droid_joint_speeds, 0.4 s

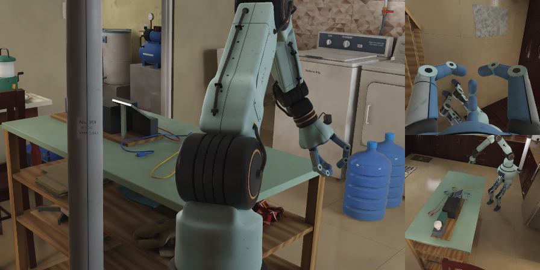R joints 24 33 94 140 -46 -12, 445 -344 105, -11 -52 -85, -94 -23 26, 24, tips 0 -20 133, 17 10 133, -17 10 132. Torso joints 255. Base. Camera -795 65 565, 96 -4 -28, -3 -100 3

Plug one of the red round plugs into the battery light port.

[0.00, 0.00, 0.00, 0.00, 0.00, 0.00, 0.83, 0.000, 0.000, 0.000, 0.000, 0.000, 0.000, 0.000, 0.000, 0.000, 0.000, 0.000, -0.048, 0.060]
